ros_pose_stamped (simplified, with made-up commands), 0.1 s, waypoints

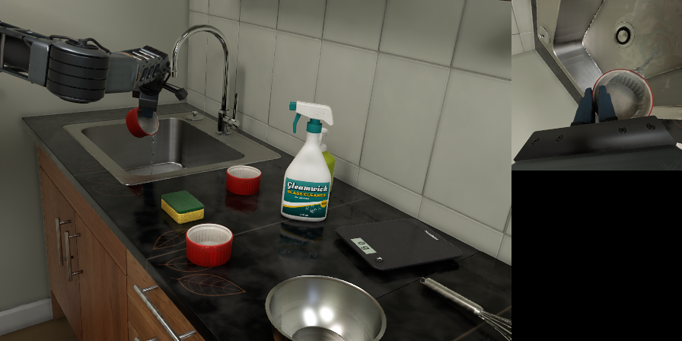R 744 -244 970, 53 40 -75, -69 -31 -65, 12. Camera -457 -1036 1370, 87 32 -37, 37 -92 8
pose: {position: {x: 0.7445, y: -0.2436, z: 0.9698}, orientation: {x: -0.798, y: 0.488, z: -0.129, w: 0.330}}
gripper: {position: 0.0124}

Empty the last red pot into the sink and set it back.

pose: {position: {x: 0.7439, y: -0.2490, z: 0.9762}, orientation: {x: -0.747, y: 0.506, z: -0.066, w: 0.425}}
gripper: {position: 0.0002}
